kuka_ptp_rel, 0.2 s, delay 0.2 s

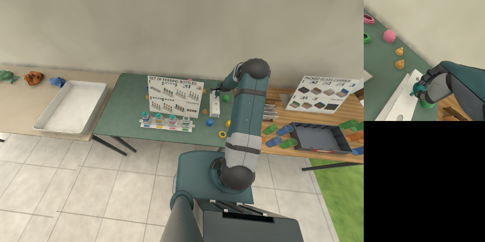R joints 6 56 91 -5 0, 698 -57 125, 1 0 -100, 99 -11 1, 13, tips 16 33 124, 24 60 126, 6 62 125. Torso joints 791. Base. Camera 4 179 904, 46 4 -88, 9 -100 0

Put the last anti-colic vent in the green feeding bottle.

PTP_REL {A1 -2.30, A2 -7.25, A3 8.83, A4 -1.91, A5 0.06}
GRIP(0.0)
